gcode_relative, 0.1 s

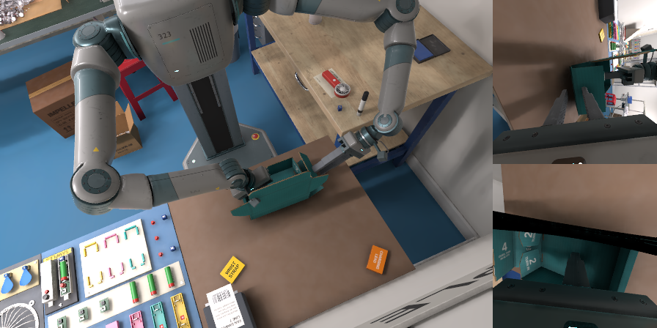R 505 73 16, 2 41 -91, -3 -91 -41, 0. L 514 257 57, -3 -81 -58, -2 -58 81, 36. Base. Camera 890 -40 999, -47 7 -88, 36 92 -12

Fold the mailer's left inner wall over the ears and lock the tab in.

T2 G91 G1 X-0.4 Y-3.2 Z0.6 A0.0 B0.0 C0.0 S46.3
